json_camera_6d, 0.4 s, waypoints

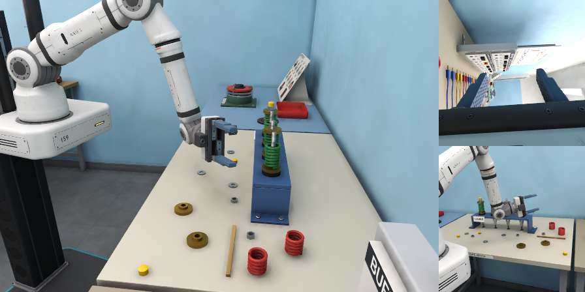R 26 2 741, 45 22 -87, 1 -97 -24, 72. Base. Camera 507, 1 -92 -38
{"arm": {"position": [0.026, 0.002, 0.741], "rotation": [0.893, -0.097, 0.439, 0.011, -0.971, -0.238], "gripper": 0.072}, "base": [0.000, 0.000, 0.000]}

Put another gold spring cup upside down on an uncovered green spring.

{"arm": {"position": [-0.022, 0.065, 0.715], "rotation": [0.820, -0.539, -0.193, -0.564, -0.701, -0.437], "gripper": 0.072}, "base": [0.000, 0.000, 0.000]}
